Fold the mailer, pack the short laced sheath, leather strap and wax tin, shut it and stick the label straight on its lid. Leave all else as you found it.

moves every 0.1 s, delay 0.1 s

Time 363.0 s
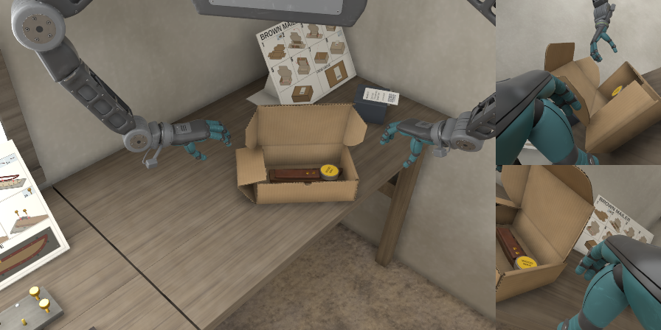C541 R604704502479595524444468577071t515504625i521589626m504589625r487590622e632590429 L483708509554578531420559491068t515495625i521412625m504412625r488411621e398605484

Re516494513
Re515494513
Re515494514
Re515495515
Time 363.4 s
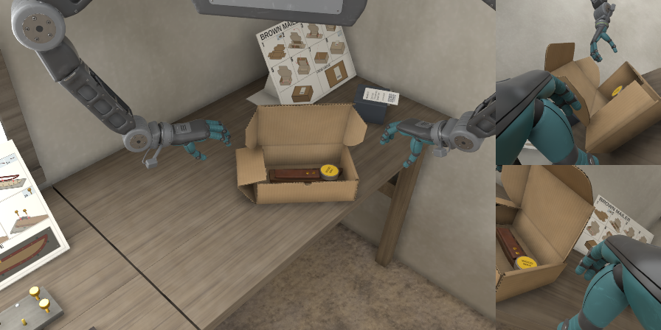C541 R604704502479595524444468577071t515504625i521589626m504589625r487590622e639587434 L483708509554578531420559491068t515495625i521412625m504412625r488411621e398605484

Re514495515
Re513496515
R500500500e513496516
Re512496516
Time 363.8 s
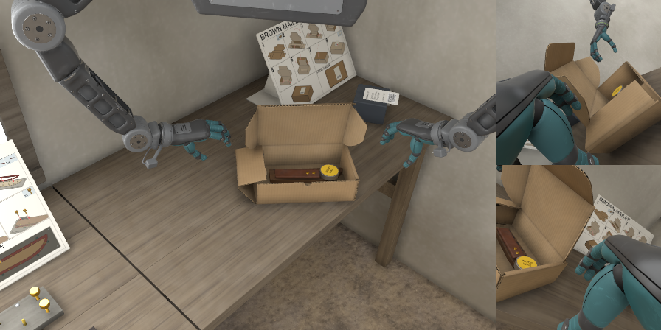C541 R604704502479595524444468577071t515504625i521589626m504589625r487590622e645585441 L483709509554578531420559491068t515495625i521412625m504412625r488411621e398605484

Re511497516
Re511496516
Re511496517
Re510497517
